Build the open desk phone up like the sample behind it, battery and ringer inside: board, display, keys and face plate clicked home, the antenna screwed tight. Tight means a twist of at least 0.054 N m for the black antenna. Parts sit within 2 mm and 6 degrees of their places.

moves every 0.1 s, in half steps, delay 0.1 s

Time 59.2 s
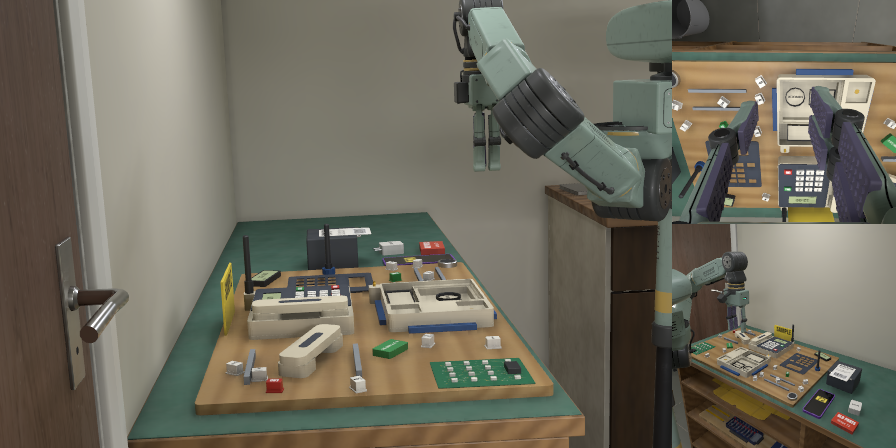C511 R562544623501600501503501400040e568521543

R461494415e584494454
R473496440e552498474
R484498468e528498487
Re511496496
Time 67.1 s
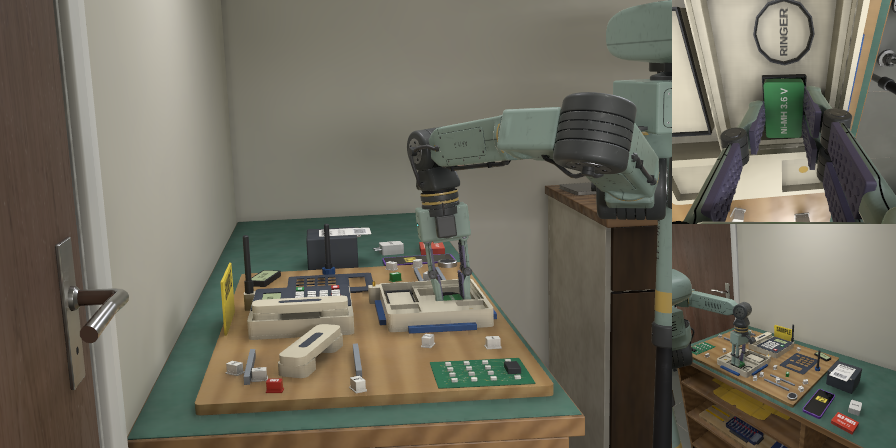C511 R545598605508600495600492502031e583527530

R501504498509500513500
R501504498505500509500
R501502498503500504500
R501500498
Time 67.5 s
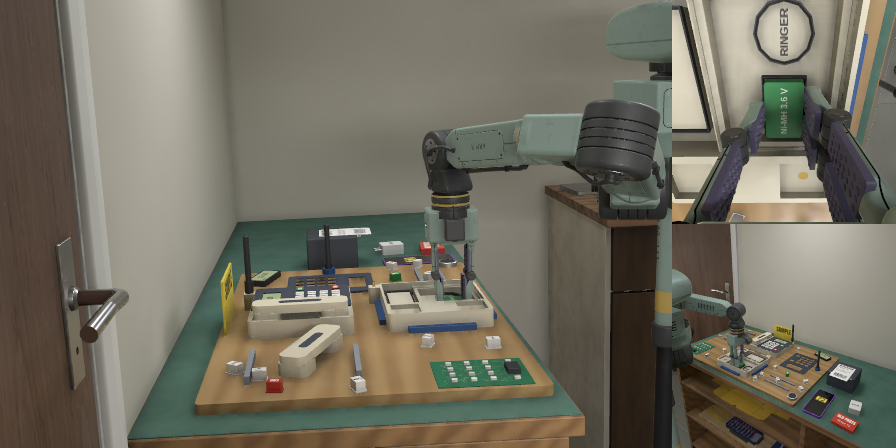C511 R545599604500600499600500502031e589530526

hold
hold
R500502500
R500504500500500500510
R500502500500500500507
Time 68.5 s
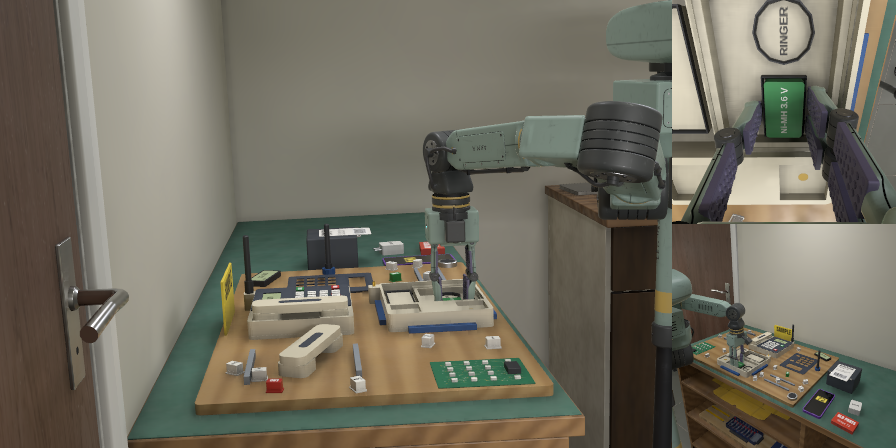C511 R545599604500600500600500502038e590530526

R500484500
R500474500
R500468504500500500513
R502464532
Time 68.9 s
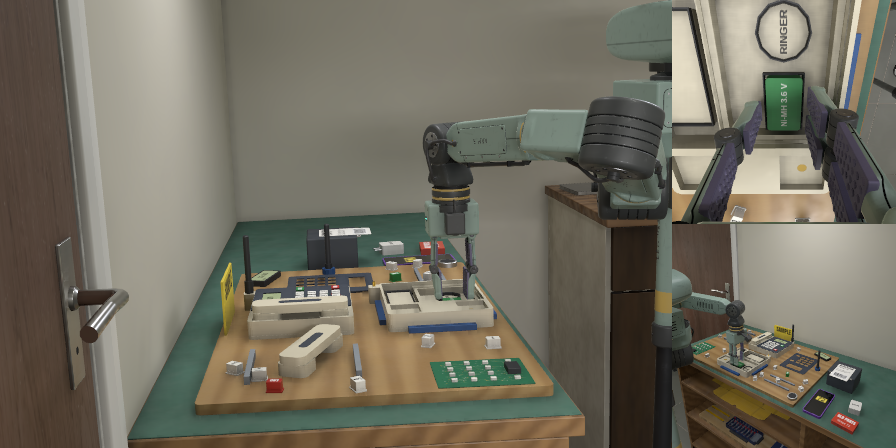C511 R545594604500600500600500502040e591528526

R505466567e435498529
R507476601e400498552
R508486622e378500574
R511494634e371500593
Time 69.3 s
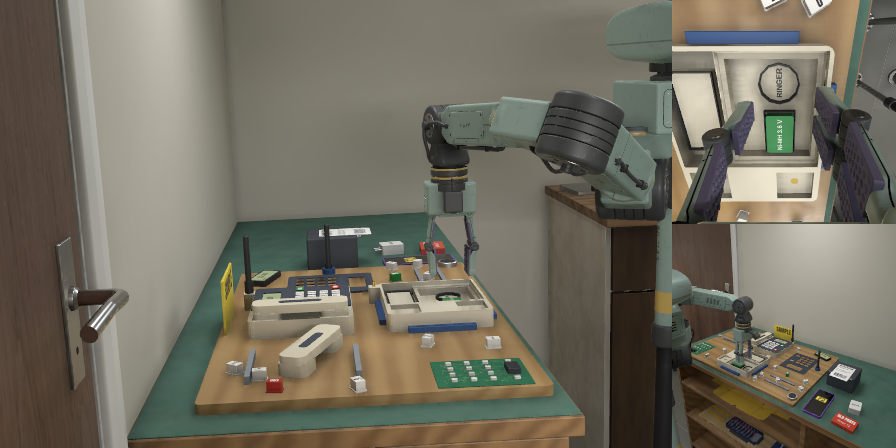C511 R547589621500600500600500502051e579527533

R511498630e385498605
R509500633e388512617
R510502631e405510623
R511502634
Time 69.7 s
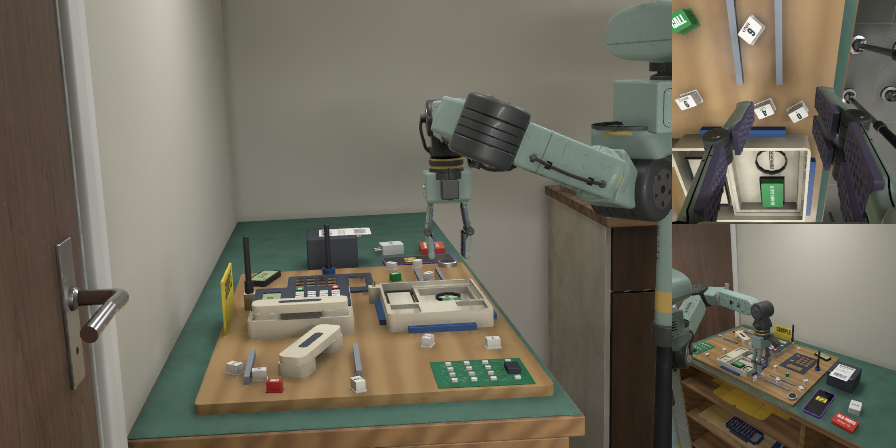C511 R549588652500600499600500502051e548527562

R511500634e435504635
R510504631e441524636
R508510622e458522624
R507514592502498501500
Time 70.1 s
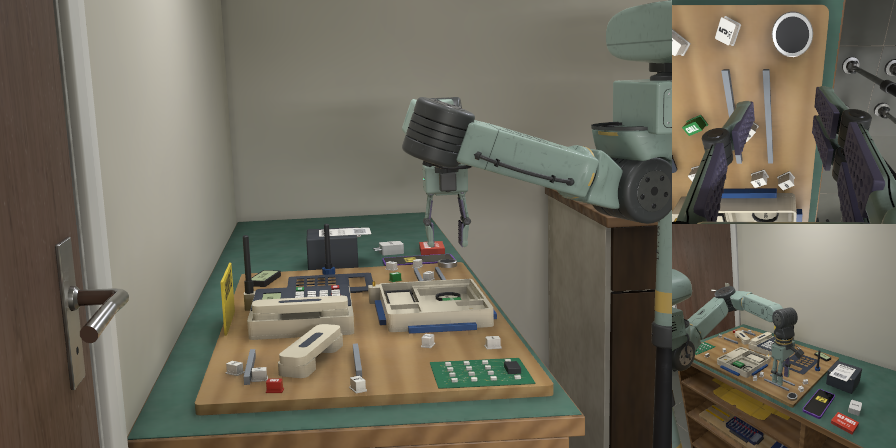C511 R552589677500600499600500502051e539529585

R504516562
R500512529502500501500
R498506508
hold
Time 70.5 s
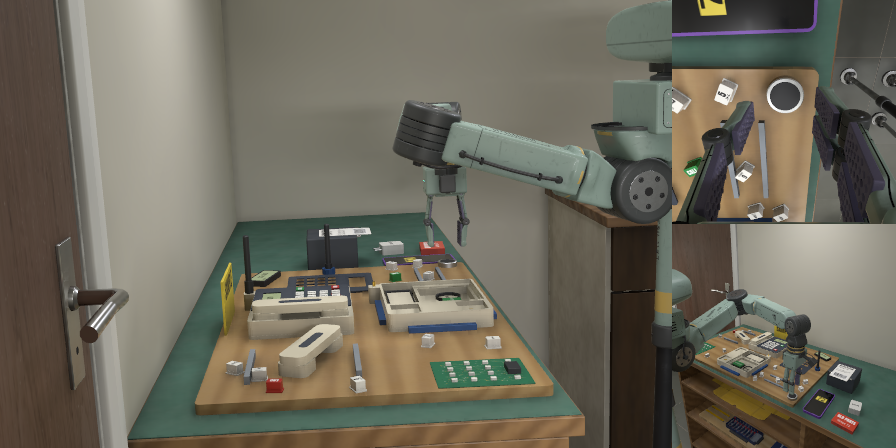C511 R553592688500600499600500503051e536530600

hold
hold
R500514500
R502528501
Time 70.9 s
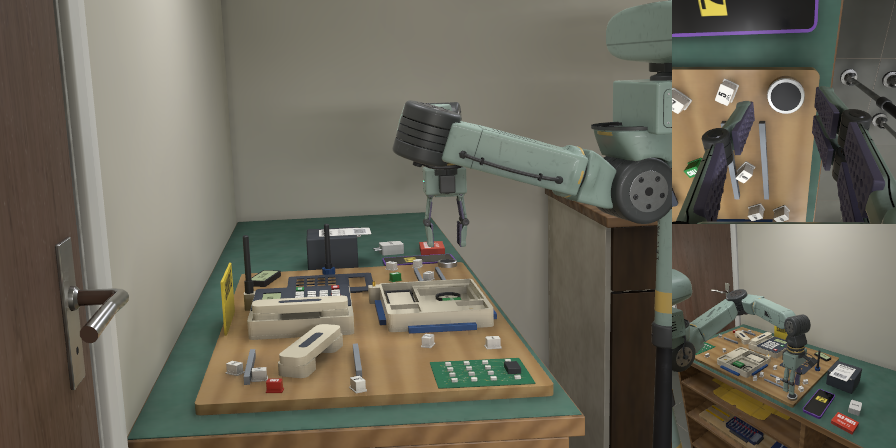C511 R553592688500600500600500502051e536530600

R503538499
R503538499
R500528500
R500516500
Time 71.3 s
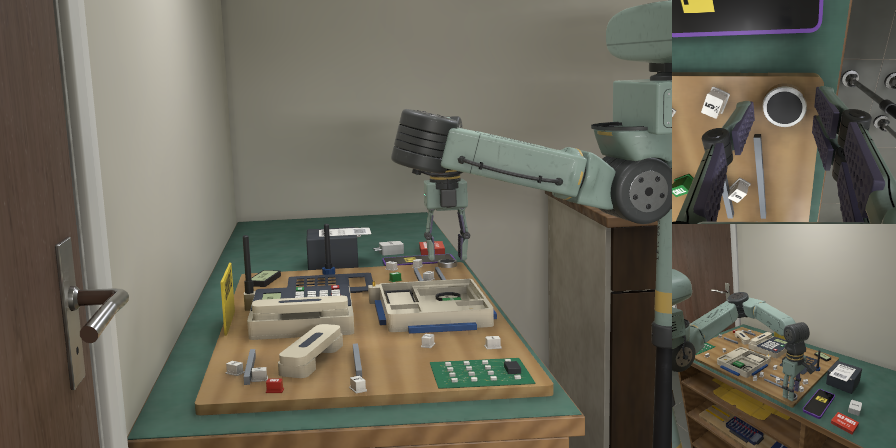C511 R553600688500600500600500503051e535533600

hold
R500502500500500500482
hold
hold
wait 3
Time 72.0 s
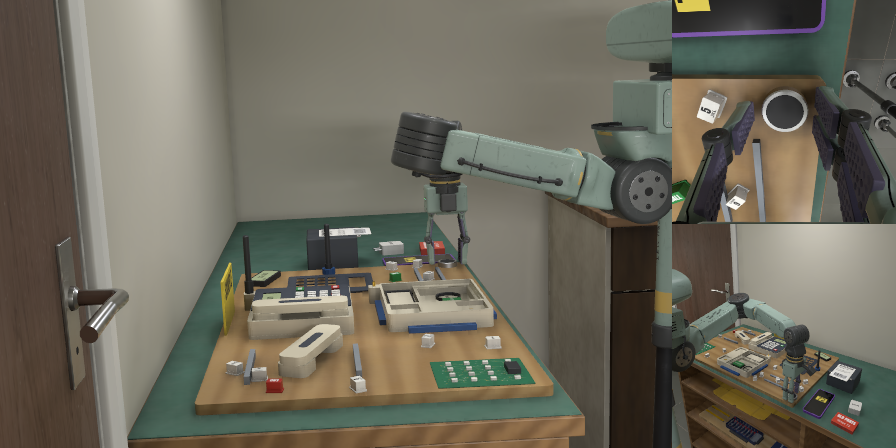C511 R553601688500600500600500503051e534534600

hold
hold
hold
hold
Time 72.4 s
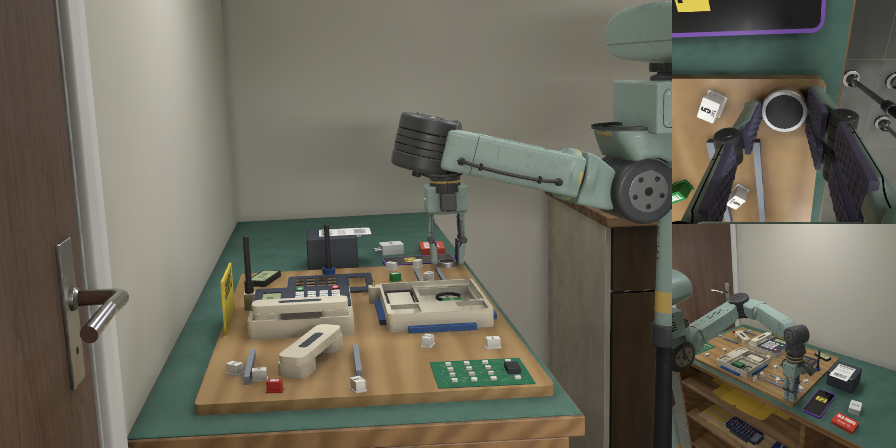C511 R553601688500600500600500503038e534534600

R500500500500500500493
R500500500500500500504
hold
hold
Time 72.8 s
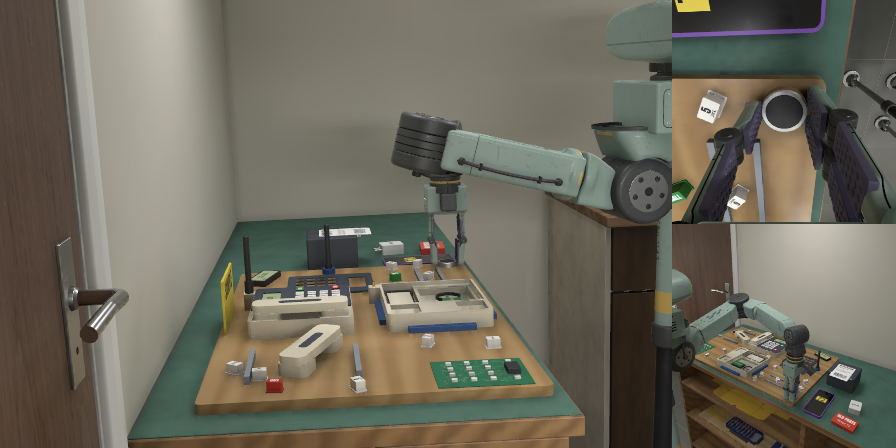C511 R553601688500600500600500503038e534534600

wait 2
R500490500
R500478496
R497460479
R496450454500498500500
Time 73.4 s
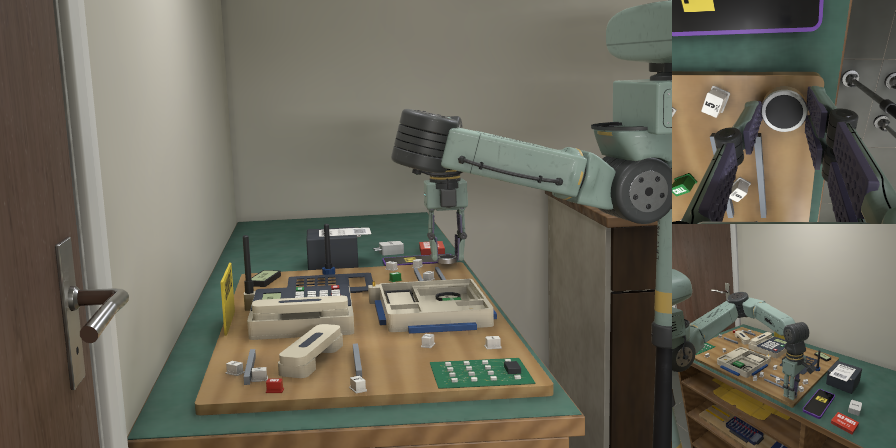C511 R553598687500600500600500502038e535533600

R492456416500496500500
R487470383499496497500
R485484366499494497500
R484494363498494499500e553520361
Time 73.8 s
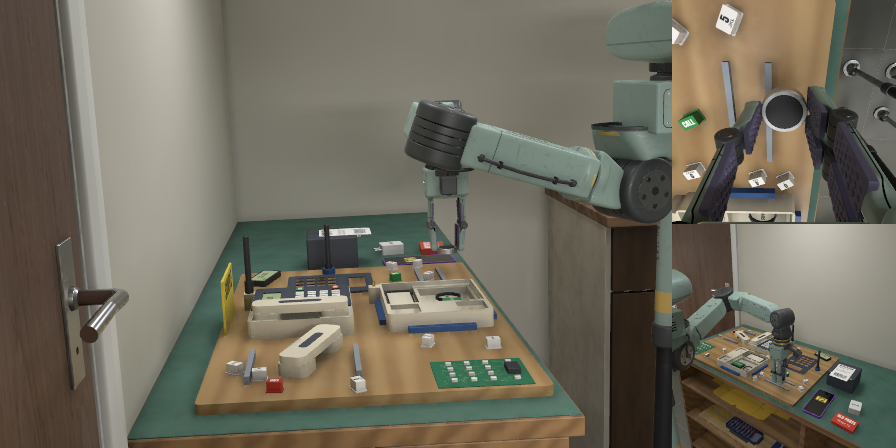C511 R550589668500600501600500505038e539529582

R485500364498494499500
R484502362498494499500
R485504364
R486506371498496499500
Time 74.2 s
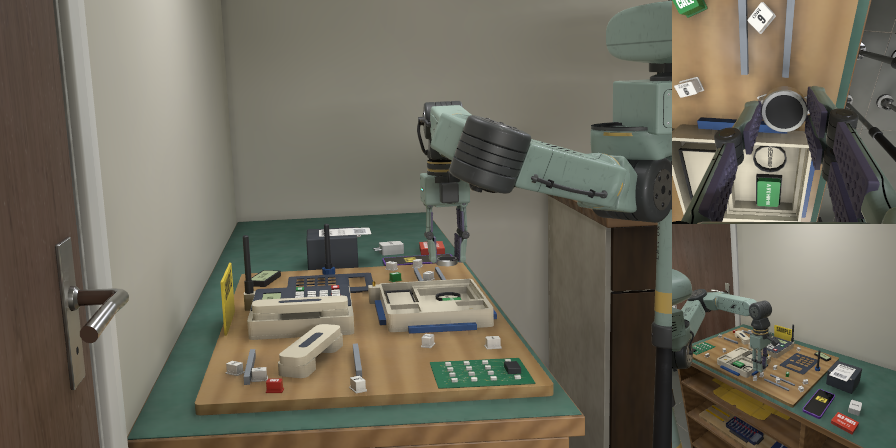C511 R547589635500600501600500509038e558536545

R490510400498496499500
R494514430
R496510467
hold
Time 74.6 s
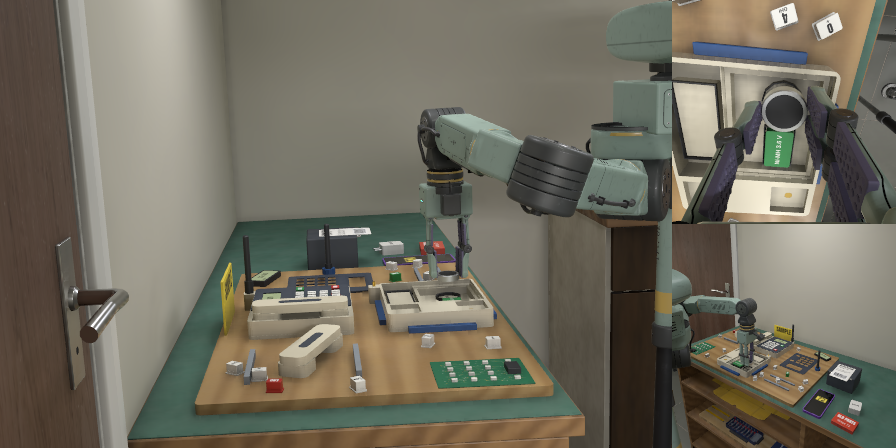C511 R545591620500600501599500511038e569541534

hold
R500500500
hold
R499508497494500499500
R498516499489498499500
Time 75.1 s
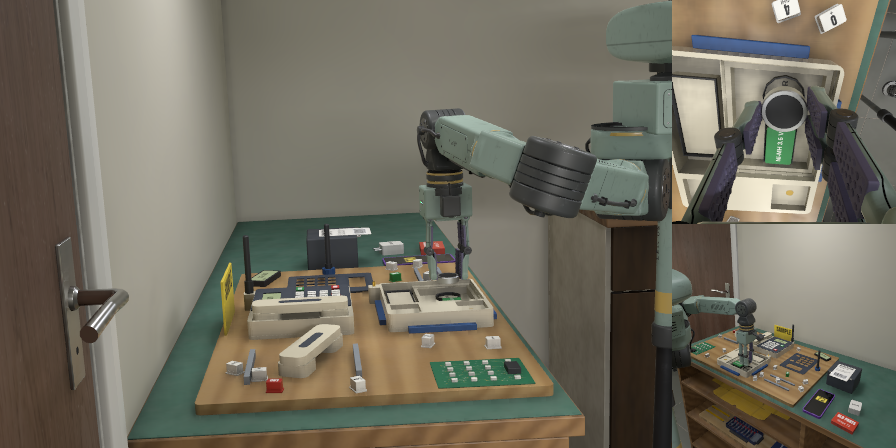C511 R545591619500600500599500511038e570541534

R499520502487500500500
R499520502484500501500
R501518503487500500500
R501514503
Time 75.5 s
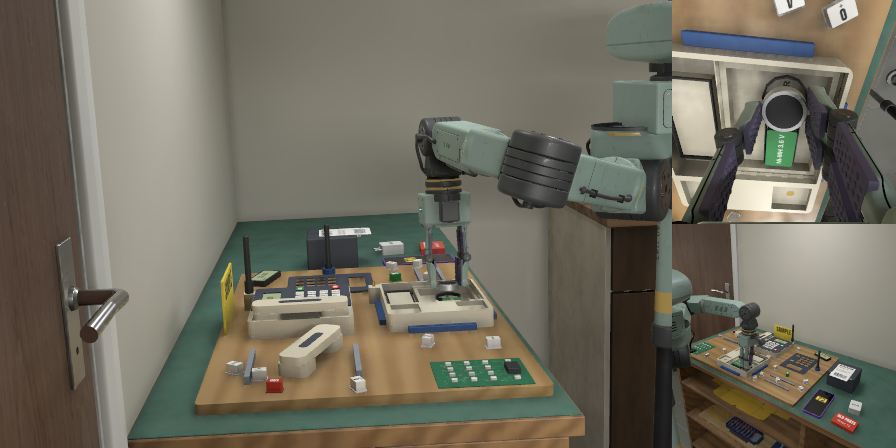C511 R545596619500599489599501512038e565537539

R499510502497500501500
R500508500
R499504502
hold
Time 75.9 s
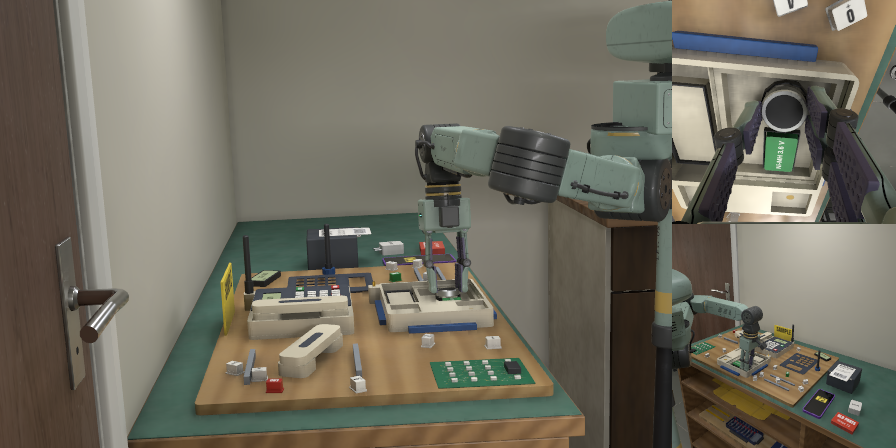C511 R545598620500599487599501512038e564537540

R500500504
hold
R499502502507500499500
R498504499515500501500
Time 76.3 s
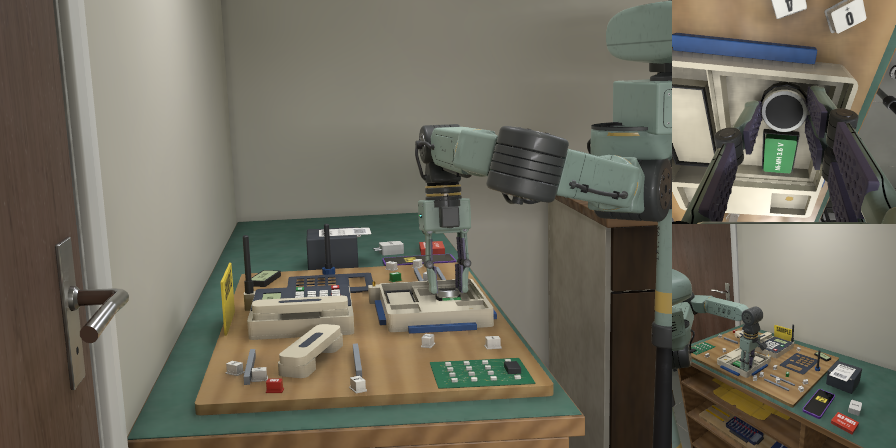C511 R545598620500599487599501512038e563537540

R499504497520500501500
R499504497517500502500
R499504497511500501500
hold
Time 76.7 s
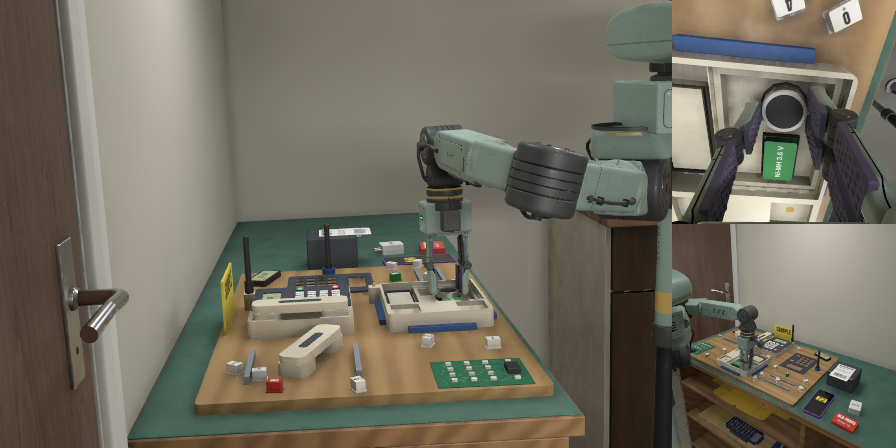C511 R545598620500600498599500512038e569543534

hold
hold
hold
R498504499500508500500
R498504499500518500500
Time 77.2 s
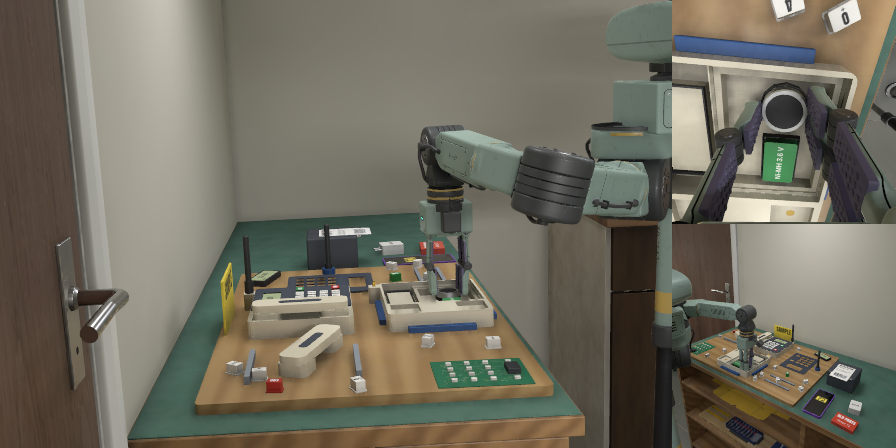C511 R545598619500600500599500512038e570544533

R498504499500522500500
R498502499500520500500
R499500497500512500500
hold
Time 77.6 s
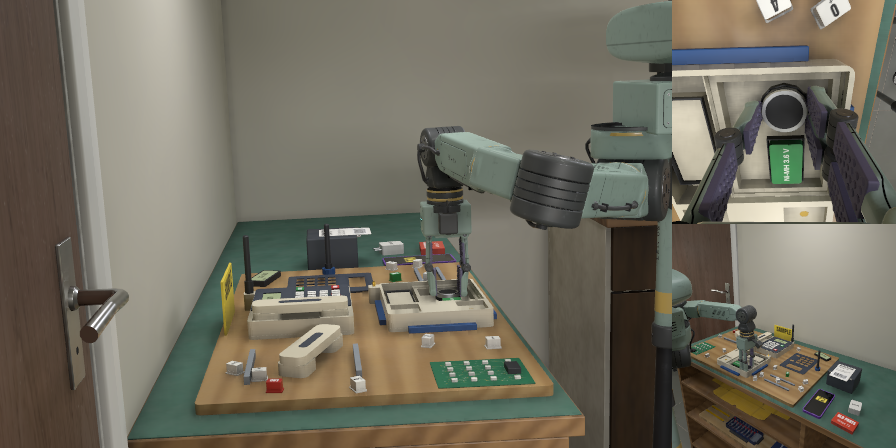C511 R545599619500600500600500498038e570545533

hold
R500504500
R500508500
R500508500
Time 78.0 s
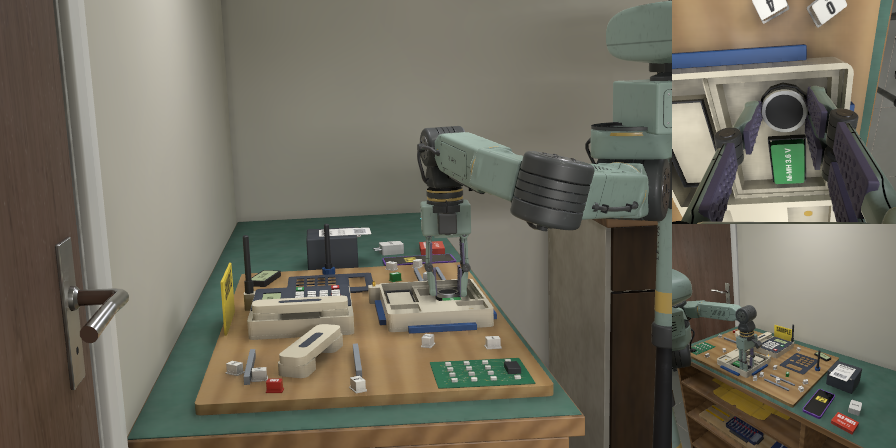C511 R545599619500600500600500496038e570546533

hold
R498504499
R498500499500500500510
R500500500500500500506
hold
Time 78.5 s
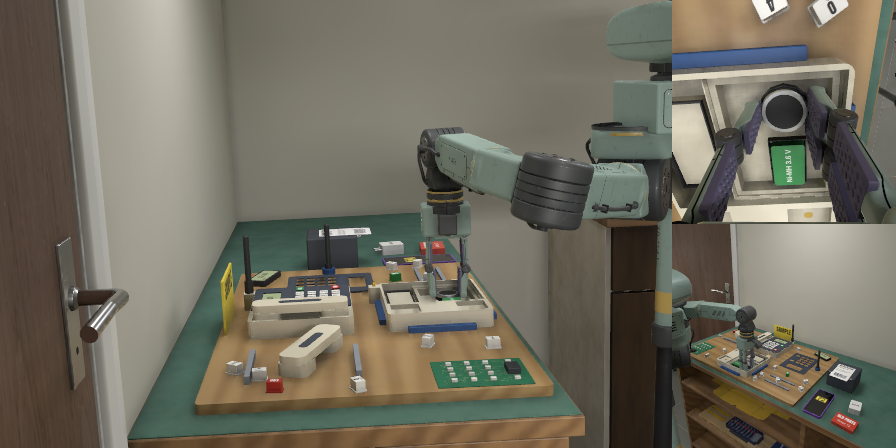C511 R545599619500600500600500496039e570546533

hold
hold
hold
R501492498
R501484498
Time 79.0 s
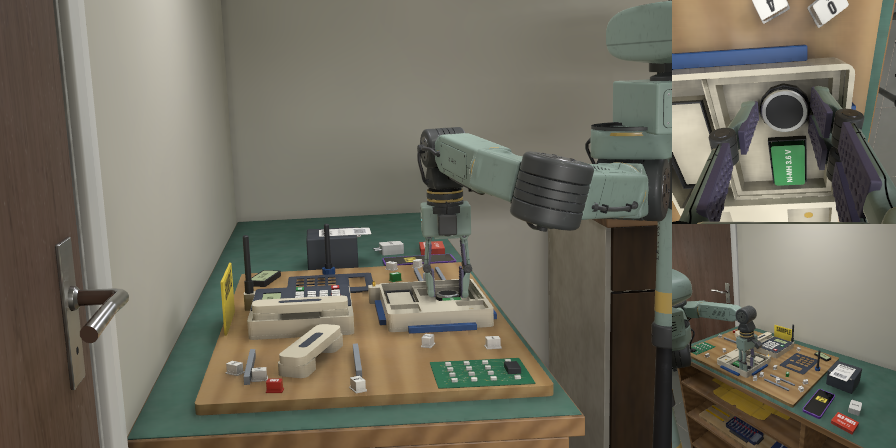C511 R545599619500600500600500496044e570545533

R498474499
R500468496500496500480
R503464470500474500500
R506466441500446500500
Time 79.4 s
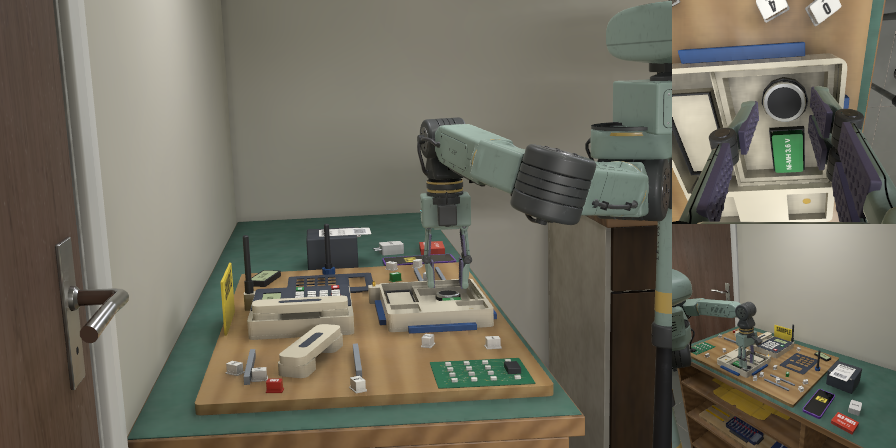C511 R545594619500600500600500497042e571543533

R510476418500424500500e591486455
R512486406500412500500e607492454
R513494404501406498500
R512498406499404497500
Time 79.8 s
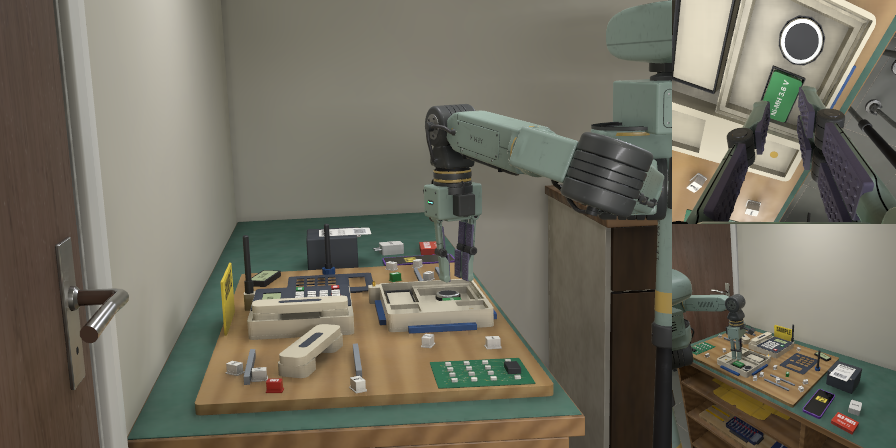C511 R547589600500600500584500554024e595540522

R511500412498406499500
R510500414498406499500
R511500417498406499500
R510500418498406499500
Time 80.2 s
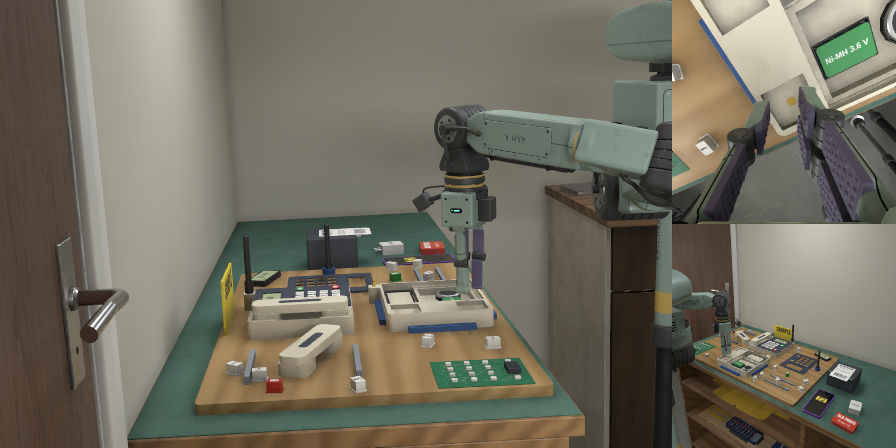C511 R549588581500600501529499596024e616536519

R509500416498404499500
R509500416500406500500
R512500415500406500500
R512498415498406499500
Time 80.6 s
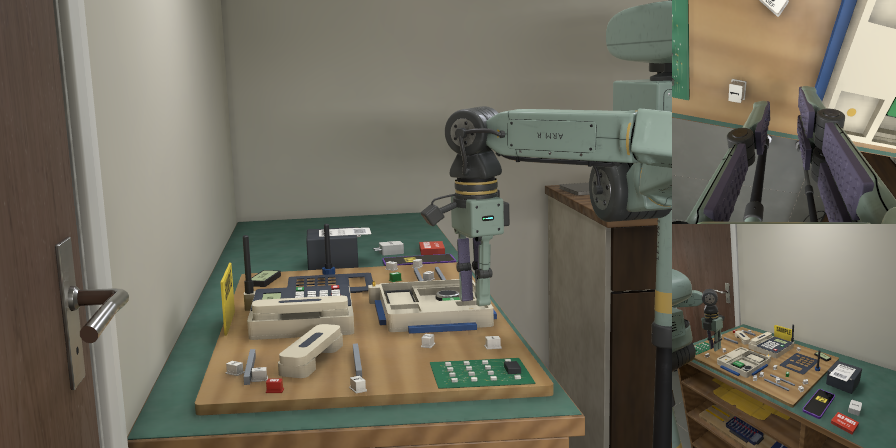C511 R551589566500600501468499595024e628533520

R510500409498404499500e553482514
R511502408497406501500e547486514
R513506404498408499500
R512508406500414500500
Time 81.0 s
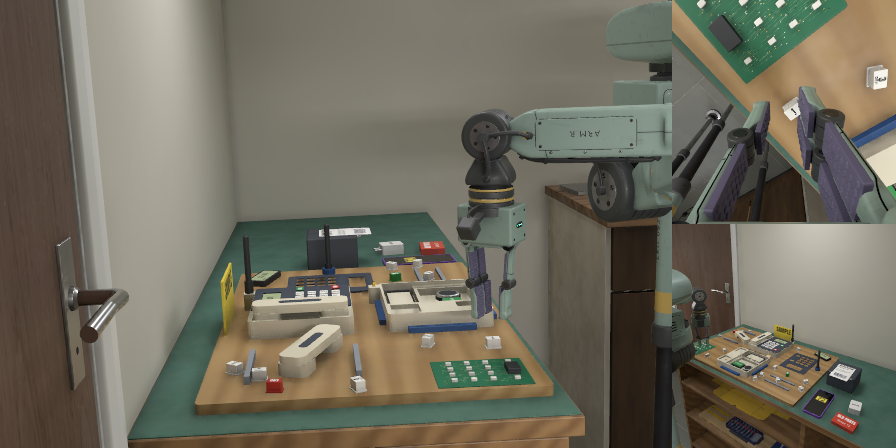C511 R553589544500600500410500544024e642528523

R510514420500430500500
R506518445498452499500
R503514475497476501500
hold
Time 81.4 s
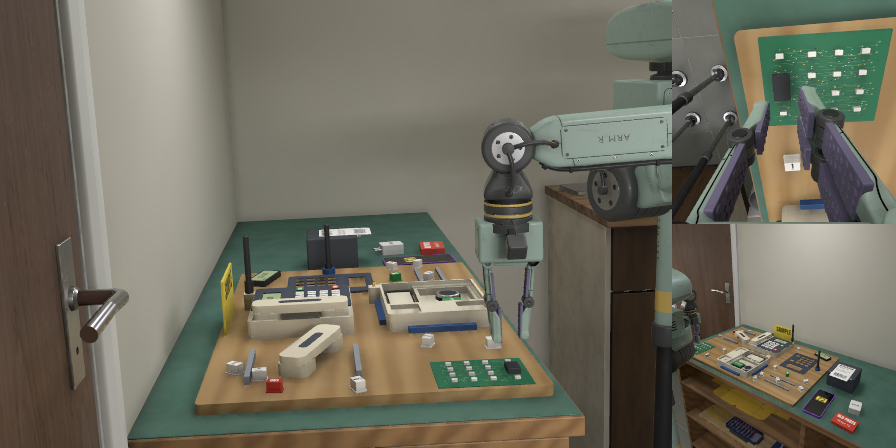C511 R555591530500600501400500502024e645527524

R500500500
hold
R500502500
R500514500
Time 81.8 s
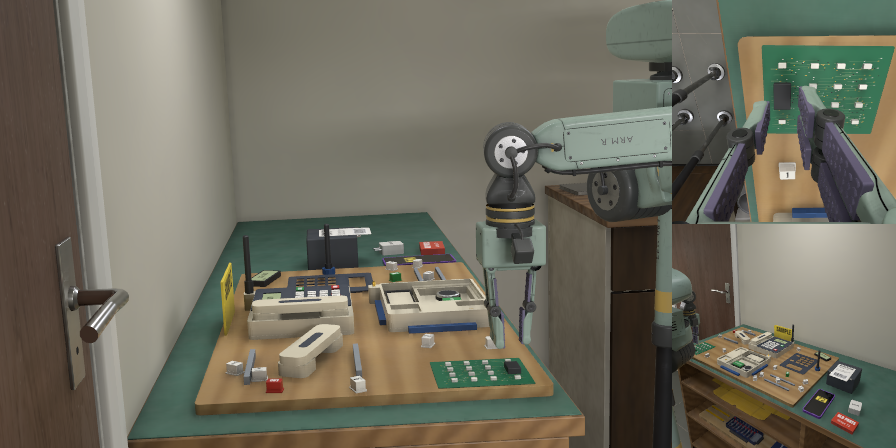C511 R555592529500600500400500499024e646527524

R502526501
R501536503
R502540501
R500528500
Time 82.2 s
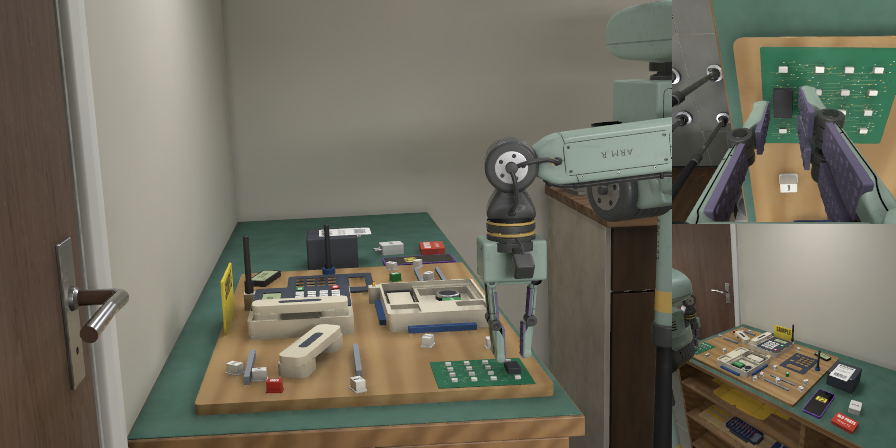C511 R556598529500600500400500499024e646529524

R500516500
hold
R500502500500500500476
hold
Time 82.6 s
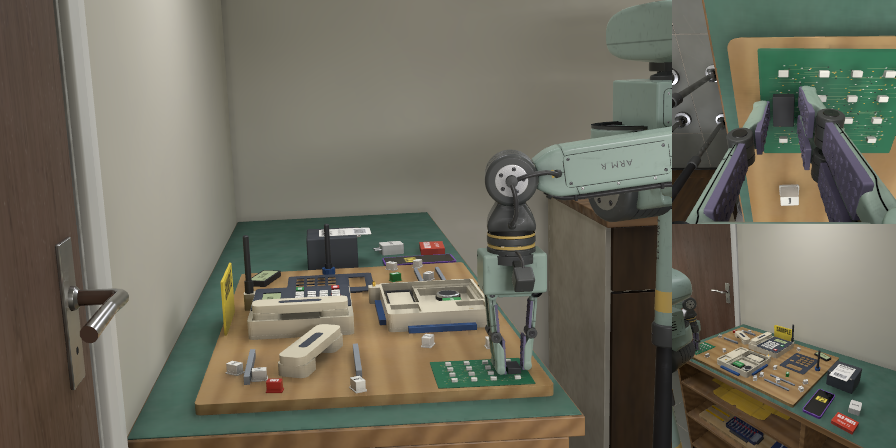C511 R556601529500600500400500499024e645531523

hold
hold
hold
hold
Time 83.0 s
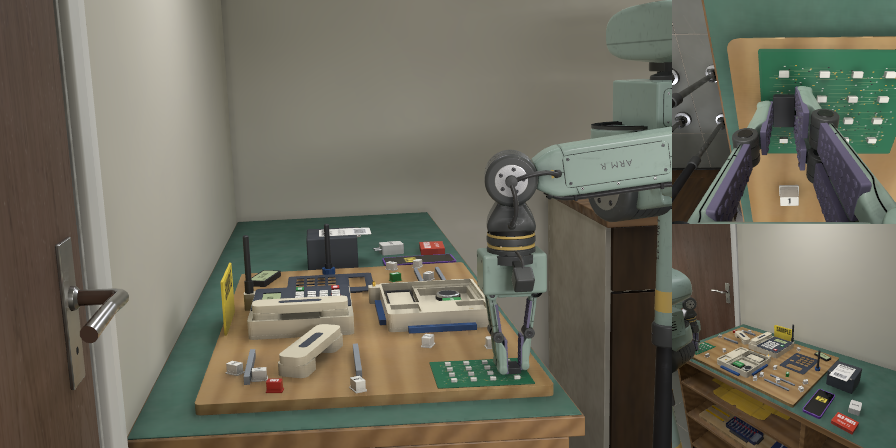C511 R555601529500600500400500499017e645531523

hold
hold
R500486500
R499472502500504500500
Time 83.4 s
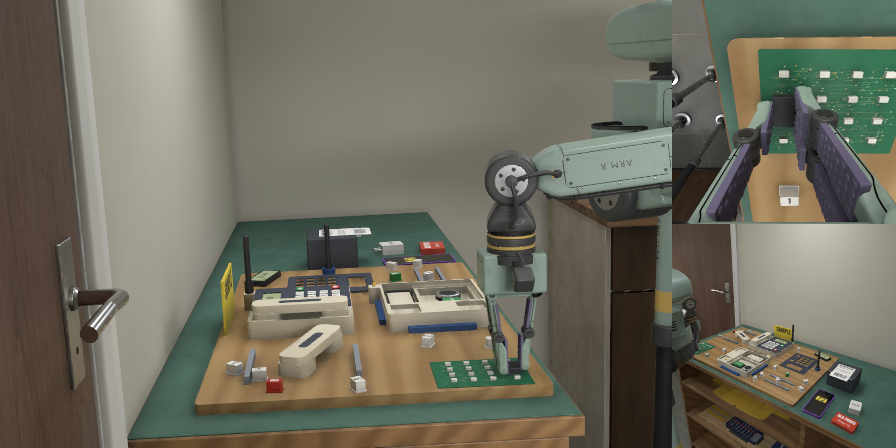C511 R556601529500600500400500499017e645531523

R498460514500528500500
R496458531500554500500
R493466552500574500500
R489476568500588500500e477518489
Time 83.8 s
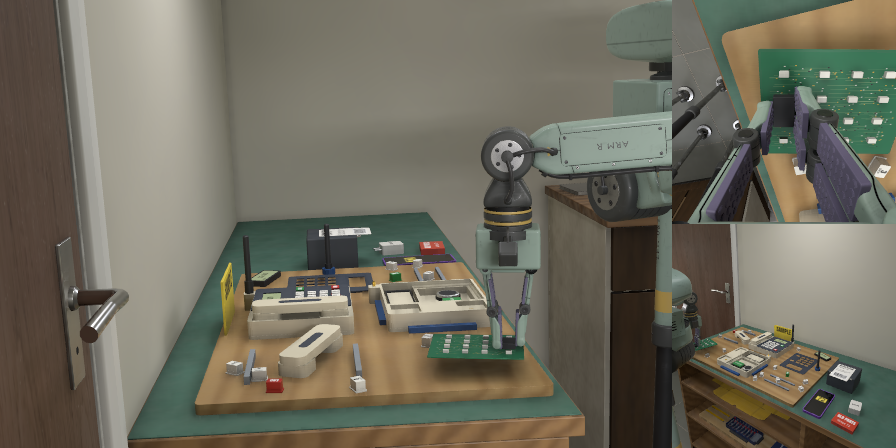C511 R555593533499600500403500525017e645529524

R489486574500598500500e471522486
R490492571501596498500e467520486
R491496569501596498500
R489498568500598500500
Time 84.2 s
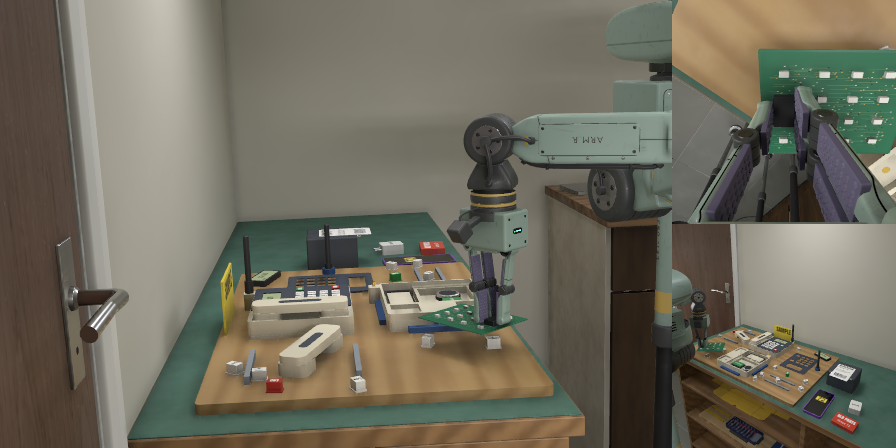C511 R553590551500600500451500587017e637533521

R489498564502596501500
R492500563502598501500
R492500563500596500500
R490500562500596500500
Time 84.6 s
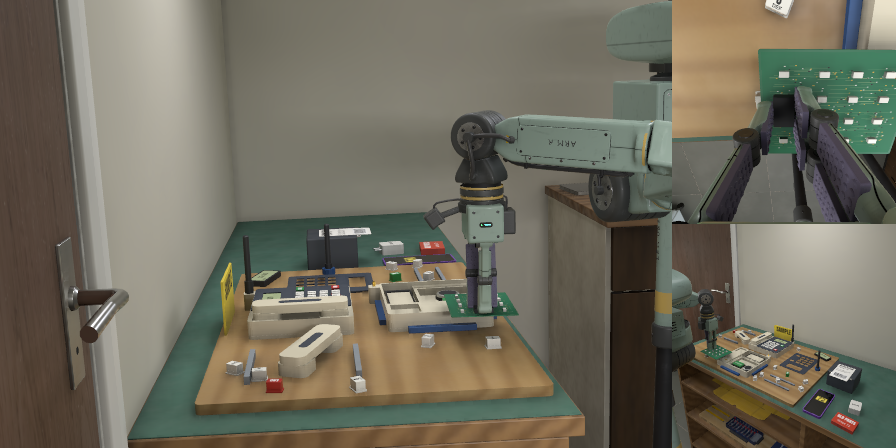C511 R551590564500600499520501598017e628538518

R490500562501598498500
R491502560501598498500
R491500560500596500500
R491500560502598501500e443504504
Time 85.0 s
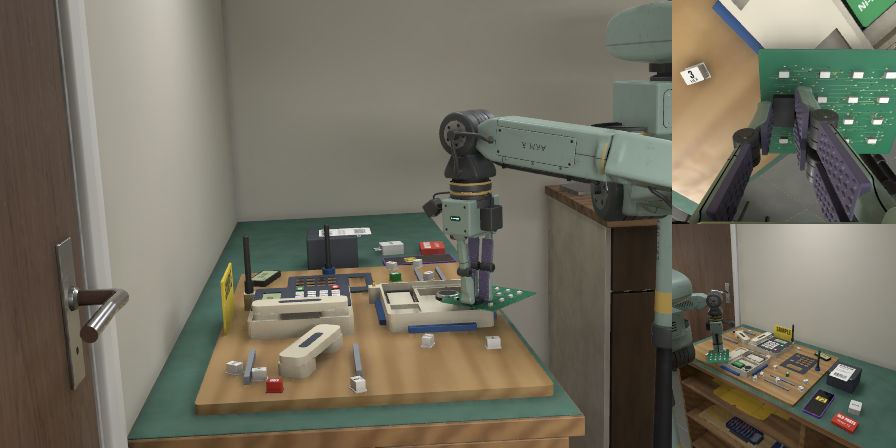C511 R549590576500600499574500567017e618542517

R491500560502594501500e445490509
R493500561500596500500e438498510
R493500561500596500500e430514511
R490500562501596498500e424516515
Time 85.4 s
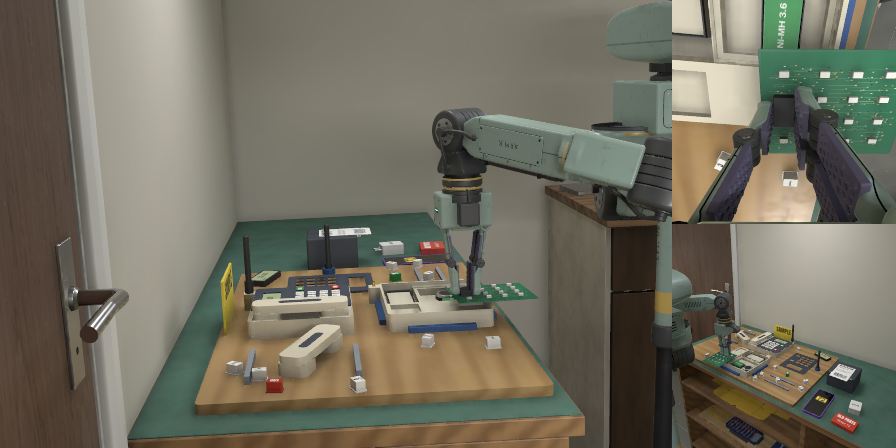C511 R548590589500600499600500502017e605542519

R488500565501598498500e431488520
R489500568502596501500e432484527
R490500571502598501500e424500530
R490502571502594501500
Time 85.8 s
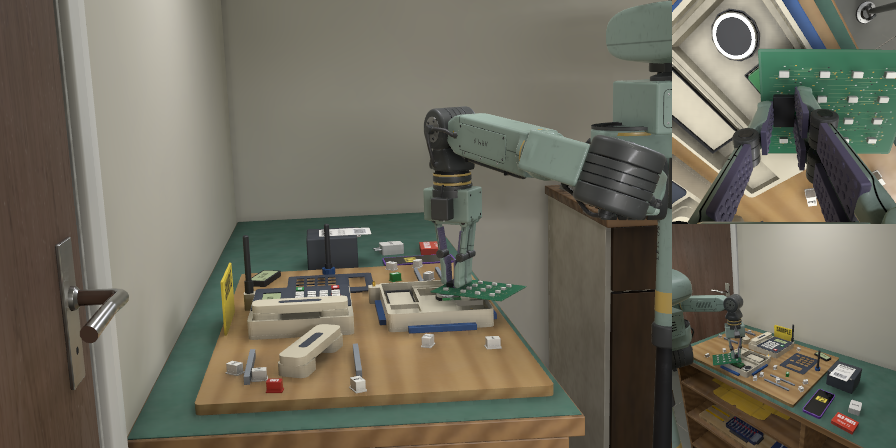C511 R545590605500600500570500428017e585542525

R489504573500592500500
R490506575500590500500
R491508560500572500500
R493510541502550501500
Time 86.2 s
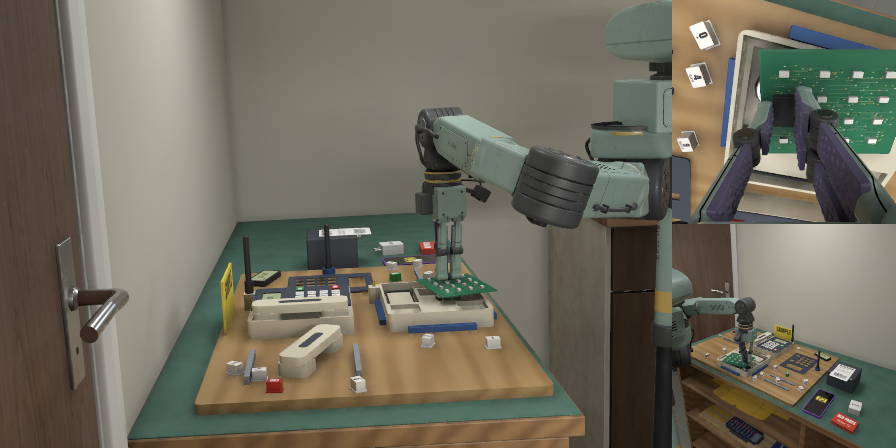C511 R544591619500600500519500402017e571544532

R499506521502526501500
hold
R500500500
hold
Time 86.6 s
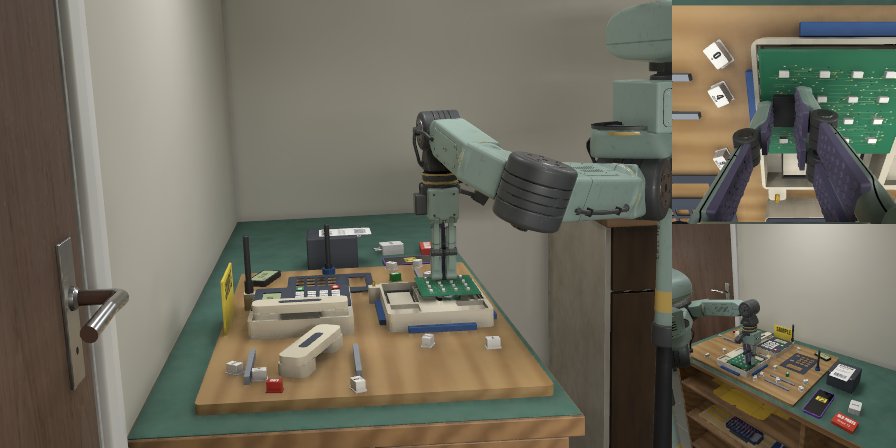C511 R543592623500600500502500400017e565546536

R500502500
R500512500
R498522499
R498522499
R500514500
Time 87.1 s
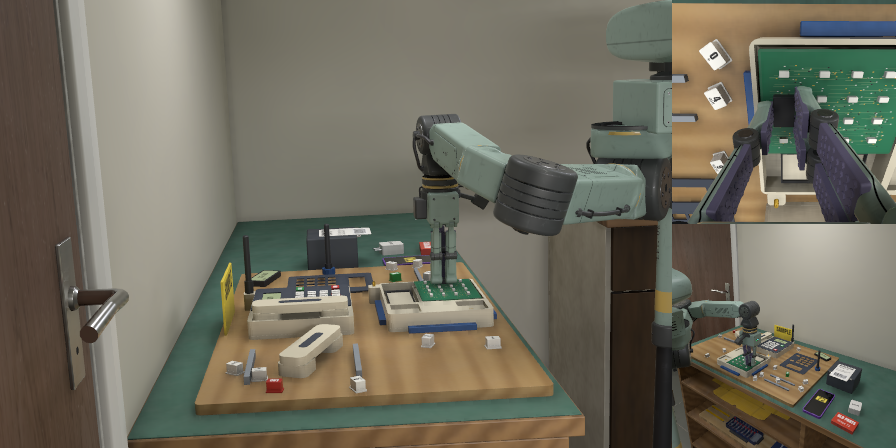C511 R543594623500600500503500400017e565548536

hold
hold
hold
R500502500500500500510
